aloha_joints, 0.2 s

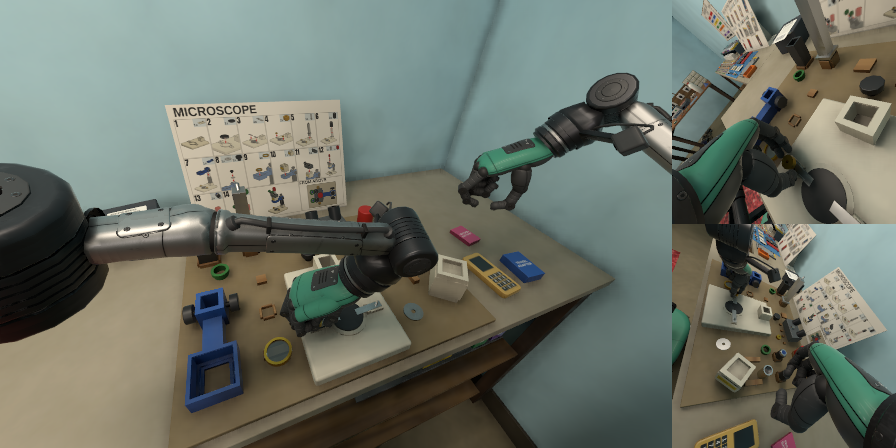R joints 67 75 -33 86 110 -90 -52, 503 -404 182, 0 0 -100, 46 89 0, 10, tips 18 30 106, 18 65 108, 6 44 74, -10 40 66, -21 39 59. L joints 106 -6 -100 87 85 -115 163, 418 -67 57, -1 1 -100, -31 -95 0, 24, tips 15 -27 124, 24 -66 125, 6 -66 125, -10 -40 66, -21 -39 60. Torso joints 182. Base. Head -14 26. Camera 183 -23 440, 76 -22 -61, -24 -97 5
[1.849, -0.106, -1.750, 1.521, 1.482, -2.014, 2.845, 0.25, 0.015, -0.027, 0.124, 0.024, -0.066, 0.125, 0.006, -0.066, 0.125, -0.010, -0.040, 0.066, -0.021, -0.039, 0.060, 1.165, 1.303, -0.575, 1.499, 1.913, -1.578, -0.909, 0.10, 0.018, 0.030, 0.106, 0.018, 0.065, 0.108, 0.006, 0.044, 0.074, -0.010, 0.040, 0.066, -0.021, 0.039, 0.059, 0.182, 0.000, 0.000, 0.000, -0.250, 0.452]

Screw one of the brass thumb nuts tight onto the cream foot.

[1.850, -0.105, -1.750, 1.523, 1.480, -2.013, 2.843, 0.24, 0.015, -0.028, 0.124, 0.024, -0.065, 0.125, 0.006, -0.065, 0.125, -0.010, -0.040, 0.066, -0.021, -0.039, 0.059, 1.165, 1.303, -0.574, 1.499, 1.913, -1.578, -0.909, 0.10, 0.018, 0.030, 0.107, 0.018, 0.064, 0.108, 0.006, 0.043, 0.073, -0.010, 0.040, 0.066, -0.021, 0.039, 0.058, 0.182, 0.000, 0.000, 0.000, -0.249, 0.453]
